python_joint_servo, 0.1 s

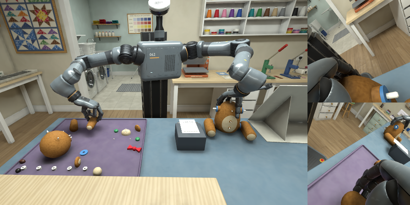R joints -40 74 34 116 116 -83 -80, 325 -441 68, 0 0 -100, 12 99 0, 32, tips 16 21 123, 26 70 124, 6 69 125, -13 42 57. L joints 82 60 -83 90 121 -108 -134, 507 245 112, -1 4 -100, 100 -3 -2, 95, tips 11 10 122, 28 -99 125, 6 -103 125, -17 -98 122. Torso joints 625. Base. Camera 1068 -289 469, -88 21 -42, 24 97 -2
right.servo_j([-0.696, 1.283, 0.589, 2.024, 2.022, -1.445, -1.400])
right.gripper.move(0.032)
right.move_thumb(0.016, 0.021, 0.123)
right.move_index(0.026, 0.070, 0.124)
right.move_middle(0.006, 0.069, 0.125)
right.move_ring(-0.013, 0.042, 0.057)
left.servo_j([1.432, 1.046, -1.448, 1.566, 2.112, -1.887, -2.335])
left.gripper.move(0.095)
left.move_thumb(0.011, 0.010, 0.122)
left.move_index(0.028, -0.099, 0.125)
left.move_middle(0.006, -0.103, 0.125)
left.move_ring(-0.017, -0.098, 0.122)
torso.move(0.625)
base.move(0.000, 0.000, 0.000)

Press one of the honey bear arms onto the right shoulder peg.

right.servo_j([-0.712, 1.259, 0.567, 2.039, 1.968, -1.291, -1.240])
right.gripper.move(0.018)
right.move_thumb(0.023, 0.069, 0.101)
right.move_index(0.024, 0.044, 0.115)
right.move_middle(0.006, 0.044, 0.113)
right.move_ring(-0.013, 0.041, 0.058)
left.servo_j([1.433, 1.049, -1.446, 1.571, 2.112, -1.886, -2.334])
left.gripper.move(0.080)
left.move_thumb(0.016, -0.041, 0.123)
left.move_index(0.024, -0.062, 0.125)
left.move_middle(0.006, -0.084, 0.125)
left.move_ring(-0.014, -0.090, 0.122)
